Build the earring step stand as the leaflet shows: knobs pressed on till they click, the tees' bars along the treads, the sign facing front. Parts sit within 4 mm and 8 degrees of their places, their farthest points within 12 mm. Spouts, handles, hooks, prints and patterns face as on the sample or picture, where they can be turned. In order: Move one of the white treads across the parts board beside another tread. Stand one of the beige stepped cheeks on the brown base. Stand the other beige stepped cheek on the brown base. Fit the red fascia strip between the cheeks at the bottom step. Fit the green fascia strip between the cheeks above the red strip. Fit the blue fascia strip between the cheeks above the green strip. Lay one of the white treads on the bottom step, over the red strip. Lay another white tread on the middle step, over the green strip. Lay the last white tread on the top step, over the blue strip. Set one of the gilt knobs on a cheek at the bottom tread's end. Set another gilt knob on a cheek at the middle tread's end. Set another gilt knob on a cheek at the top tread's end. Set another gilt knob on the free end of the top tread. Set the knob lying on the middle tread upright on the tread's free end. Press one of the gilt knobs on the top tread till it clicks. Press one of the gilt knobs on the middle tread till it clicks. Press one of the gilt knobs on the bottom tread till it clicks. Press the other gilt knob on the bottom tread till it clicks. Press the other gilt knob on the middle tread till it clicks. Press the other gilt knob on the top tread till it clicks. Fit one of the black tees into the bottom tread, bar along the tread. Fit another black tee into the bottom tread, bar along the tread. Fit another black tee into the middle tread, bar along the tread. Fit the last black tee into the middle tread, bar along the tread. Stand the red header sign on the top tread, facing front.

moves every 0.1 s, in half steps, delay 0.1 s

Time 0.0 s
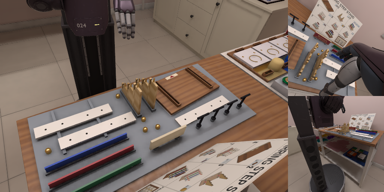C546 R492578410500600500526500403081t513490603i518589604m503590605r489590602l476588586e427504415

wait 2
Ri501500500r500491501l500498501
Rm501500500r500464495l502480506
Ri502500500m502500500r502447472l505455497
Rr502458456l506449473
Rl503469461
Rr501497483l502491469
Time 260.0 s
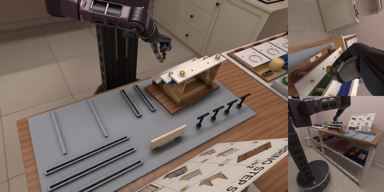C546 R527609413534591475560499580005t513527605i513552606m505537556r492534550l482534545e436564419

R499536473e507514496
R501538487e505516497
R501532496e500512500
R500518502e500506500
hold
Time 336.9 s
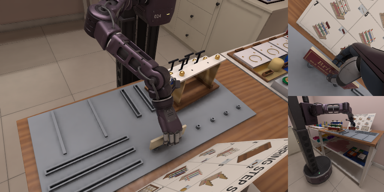C546 R531634341500600500550500413024t513521604i517557605m503558605r490558603l477560592e470571403

Rt501509500i500491500m500490500r500490500
hold
Rt500505500
hold
Rt500502500
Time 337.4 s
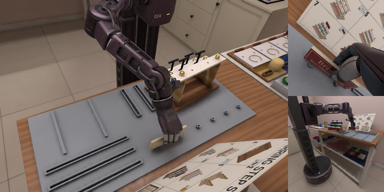C546 R531634341500600500550500413007t514529605i517549606m503549605r490549603l477560592e470571403

Rt499503500m500499500
Rt499504500m500498500
Rt499505499m500497500
Rt499505498i501498499m500497499
Rt499505497i501497499
Rt499505497i501496499m500497497r500499499
R500498502t499506497i500496499
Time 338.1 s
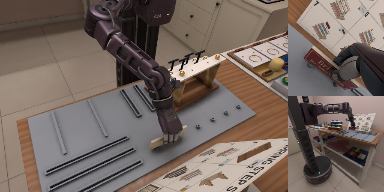C546 R531634341500600500550500413005t513531605i518548605m503548606r490549603l477560592e470571403

R500494502i499497499
R500490502t499507498i498497499
R500482502
R501476504
R502466508
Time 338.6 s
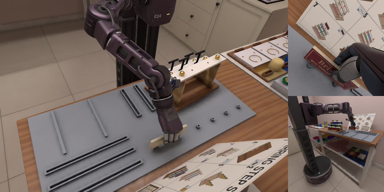C546 R531632341500600500550500413005t512530604i517548605m503548604r490548602l477560592e470570403

R505456513e496474501
R516442531500498502500
R527430551
R534428568502496500500
R538432577502496500500
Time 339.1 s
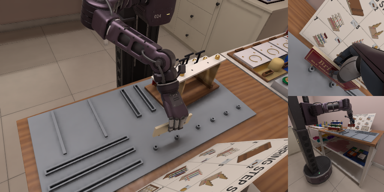C546 R534620347499600500550500414005t511531604i517548605m503548604r490548602l477560592e468563405

R541436580502494501500
R543438582e504460507
R546440585502496500500e510462506
R545444588502496500500e514460507
R545446588502494500500
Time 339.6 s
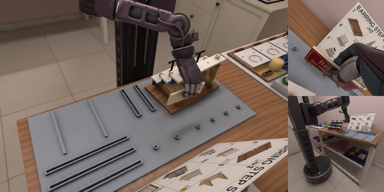C546 R545603367500600501554501416005t511531604i517548605m503548604r490548602l477560592e467554406

R544450586502494501500
R545452588502494501500
R547458589e537452509
R545470590500496500500e543446514
R541486582500496500500e542458512
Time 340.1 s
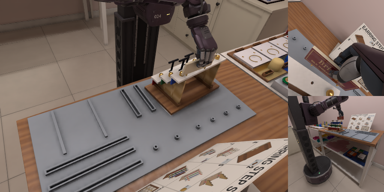C546 R557590390499600502557502418005t511531604i517548605m503548604r490548602l477560592e475543408

R528508555502496500500e530484505
R515524527
R504520509
hold
R500500502
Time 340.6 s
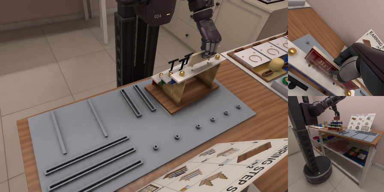C546 R563592402499600502559502419005t511531604i517548605m503548604r490548602l477560592e482539409

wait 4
R502500501
hold
R500500502
hold
hold
R501502504495498497500
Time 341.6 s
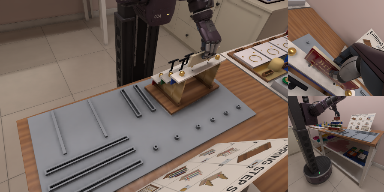C546 R563592402500600502559502420005t511531604i517548605m503548604r490548602l477560592e482539409

R500506506492494494500
R500508508492494492500
R500510506492496492500
R501512506
R501512504
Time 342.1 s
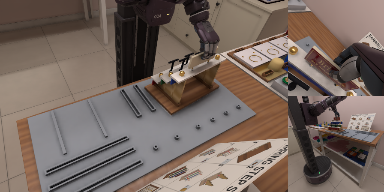C546 R563594402505600497562495422005t511531604i517548605m503548604r490548602l477560592e480541408

R501514504
R500514502
hold
hold
hold
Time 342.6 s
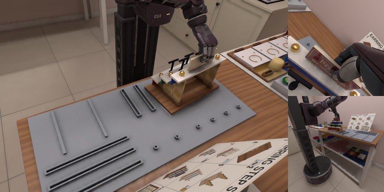C546 R563597403505600496562494422004t511531604i517548605m503547604r490548602l477560592e480543408

Rt503517493i500490496r500495500l500488500
Rt506534480i500480490m501492496l500485500
Rt510544466i499473484m501487494r501493497
Rt509542467m501487493r501491496
R500502502i499472483l501496499
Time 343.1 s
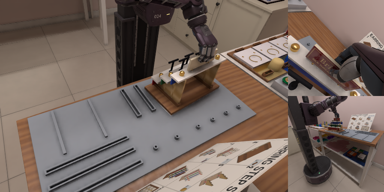C546 R563597403505600496562494422001t512533603i517547605m503547604r489547602l476547592e480543408

R500504502500500500500
R503510503
R503518503l501498499
R502524501
R500526502
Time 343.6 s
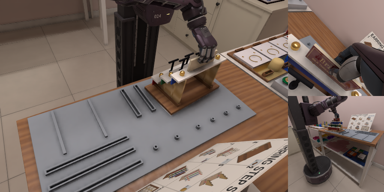C546 R563599403506600496563493422001t513533603i518547605m506547604r489546602l477546592e480543407

R499526502
R500526500t508541467i498473484m498488494l500497499
hold
hold
R500512500t505535477i499479489m498490495r501494498l501498499
R500502500t501513495i500492497m499497499r501498499l500499500
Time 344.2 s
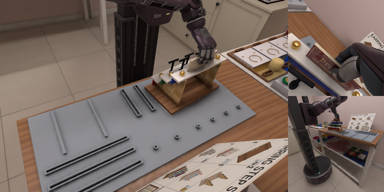C546 R563600403506600495563492423001t513533603i518547605m506547604r489546602l476546592e480544407

R502500501t500499500i500501500m501501500r500501500l500501500
Rt500497500i500503500m502503500r500503500l500503500
Rt500496500i500505500m501505500r500505500l499505500
Rt500490501i500510500m500511501r500510499l500513500
Rt500490501i500508500m499507501r500509500l500511500
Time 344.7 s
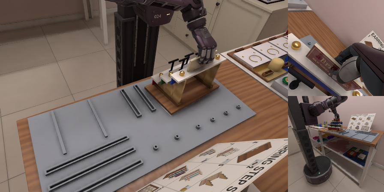C546 R563600403505600496562494422008t513530603i517551605m506550604r489549603l476549592e480544407

Rt500494501i500504500m498504501
Rr501502500
R500496502
R500484502m499500500e495486505
R500468502e494478510
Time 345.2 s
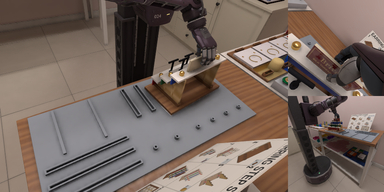C546 R563599403505600496562494422024t513521605i518558605m504558605r490558602l476560592e480544407

R499454504e491474513
R495446505
R478440518
R460440531
R445458543e444468531
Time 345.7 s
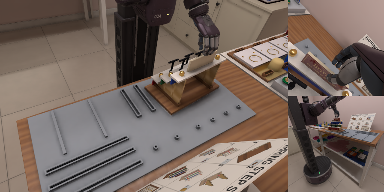C546 R561588404505600496562494422024t513521605i518558605m503558605r490558602l476560592e477538410

R439482546e442474531
R450496539e452490521
R466500527e466500511
R485500512
R497500505
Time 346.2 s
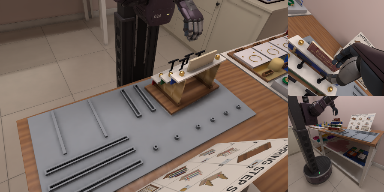C546 R547582414506600496562493422024t513521605i518558605m503558605r490558602l476560592e464533416

hold
hold
hold
hold
hold
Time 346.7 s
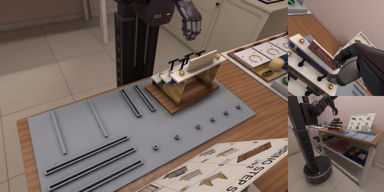C546 R547582414505600496562494422024t513521605i518558605m503558605r490558602l476560592e464533417

hold
hold
hold
hold
hold
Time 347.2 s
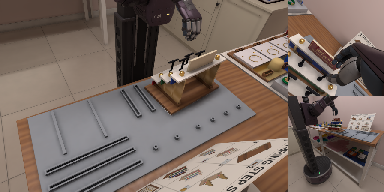C546 R547582414505600496562494422024t513521605i518558605m503558605r490558602l476560592e464533417

done
